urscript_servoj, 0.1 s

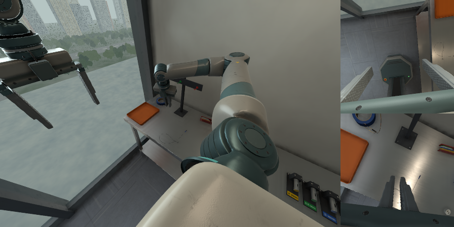R joints 105 78 -112 115 77 -89 -69, 488 -546 246, 3 -25 -97, -96 -28 4, 14. L joints 122 4 -96 89 -58 88 -98, 515 -95 497, 0 0 -100, 0 -100 0, 128. Torso joints 812. Camera 106 -69 741, 44 -58 -69, -79 -61 0
servoj([1.8341, 1.3587, -1.9564, 2.0097, 1.3411, -1.5586, -1.1996]) # right
rq_move(228) # right
servoj([2.1340, 0.0732, -1.6780, 1.5466, -1.0094, 1.5307, -1.7089]) # left
rq_move(0) # left
set_torso([0.812])

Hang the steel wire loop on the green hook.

servoj([1.7487, 1.3704, -1.9620, 2.0484, 1.3856, -1.5106, -0.8058]) # right
